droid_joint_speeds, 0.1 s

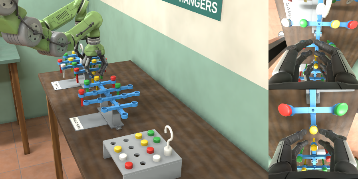R joints -43 38 10 53 136 125 -2, 493 184 965, 0 0 -100, -100 -1 0, 31, tips 18 -24 147, 18 23 147, -18 23 147, -18 -23 146. L joints 18 -16 72 54 123 143 -74, 471 330 1010, -1 0 -100, 100 1 -1, 3, tips 18 9 147, 18 -9 147, -18 -10 147, -18 10 147. Torso joints 829. Base. Camera 76 -1335 1584, 34 84 -41, 93 -38 0

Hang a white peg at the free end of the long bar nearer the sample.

[0.27, -0.64, 0.56, 0.53, -0.53, 0.79, -0.45, 0.75, 0.000, 0.000, 0.000, 0.000, 0.000, 0.000, 0.000, 0.000, 0.000, 0.000, 0.000, 0.000, -0.01, 0.00, 0.01, 0.00, -0.01, 0.01, 0.00, 0.98, 0.000, 0.000, 0.000, 0.000, 0.000, 0.000, 0.000, 0.000, 0.000, 0.000, 0.000, 0.000, 0.000, 0.000, 0.000, 0.00]
